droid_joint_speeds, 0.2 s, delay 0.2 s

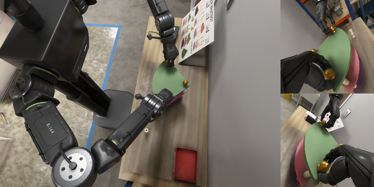R joints 102 43 -120 107 89 -30 3, 506 -94 263, 1 -2 -100, 50 87 -2, 30, tips 14 18 105, 21 61 106, 6 60 105, -8 34 48, -18 33 43. L joints 97 49 -115 107 90 -35 -2, 506 122 262, -1 2 -100, -52 85 2, 30, tips 11 -19 105, 20 -61 105, 5 -62 105, -8 -35 48, -18 -35 43. Torso joints 924. Base. Camera 491 -308 941, -14 32 -94, 98 17 -8

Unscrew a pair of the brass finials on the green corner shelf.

[-0.34, -0.39, 0.37, 0.16, -0.65, -1.69, 2.25, 0.59, 0.000, 0.000, 0.000, 0.001, 0.015, 0.001, 0.000, 0.013, 0.005, 0.000, -0.003, 0.009, -0.002, 0.004, 0.011, -0.24, -0.59, 0.39, -0.98, 0.49, -1.50, -2.10, 0.59, 0.000, 0.000, 0.000, 0.004, -0.016, 0.000, -0.002, -0.024, 0.003, 0.000, 0.000, 0.014, 0.005, 0.003, 0.015, 0.005, 0.000, 0.000, 0.00]
